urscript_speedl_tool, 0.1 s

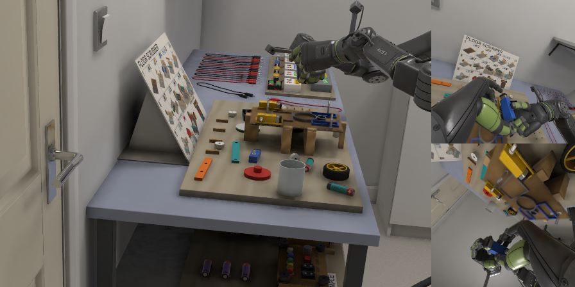R 278 382 1764, 1 -46 -89, 5 89 -46, 17, tips 15 29 125, 25 60 126, 6 61 125, -10 43 56, -22 42 51. L 273 366 1745, -1 47 88, 100 -3 2, 54, tips 15 0 124, 15 -94 125, 6 -44 74, -10 -41 66, -22 -39 60. Base. Camera 1453, 2 34 94, 100 -6 0

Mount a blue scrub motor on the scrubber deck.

speedl(in_tool([0.000, 0.000, 0.000, 0.00, 0.00, 0.00]), a=5) # right
rq_move(250) # right
set_thumb([0.000, 0.000, 0.000]) # right
set_index([0.000, 0.000, 0.000]) # right
set_middle([0.000, 0.000, 0.000]) # right
set_ring([0.000, 0.000, 0.000]) # right
set_little([0.000, 0.000, 0.000]) # right
speedl(in_tool([0.000, 0.000, 0.000, 0.00, 0.00, 0.00]), a=5) # left
rq_move(117) # left
set_thumb([0.000, -0.031, 0.000]) # left
set_index([0.000, 0.031, 0.000]) # left
set_middle([0.000, 0.000, 0.000]) # left
set_ring([0.000, 0.000, 0.000]) # left
set_little([0.000, 0.000, 0.000]) # left
set_base([0.000, 0.000, 0.00])
